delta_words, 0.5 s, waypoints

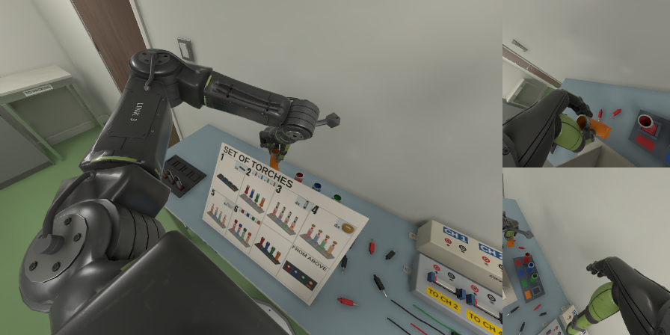R 389 88 206, 1 100 -1, 14 1 99, 96, tips 15 -12 123, 21 106 124, 4 106 125, -13 107 122, -28 104 102. L 80 402 428, -2 100 0, 27 1 -96, 21, tips 15 -30 124, 24 -64 125, 7 -67 125, -10 -43 56, -22 -42 51. Base. Head 38 47. Camera 619, 0 73 68, 100 0 0

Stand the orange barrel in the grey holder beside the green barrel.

R right 1 near 2 tipaway 0 L right 158 up 13 near 127 cw 10 close 15t501481494i499507498m499513495r500501500l501500500 B500500500
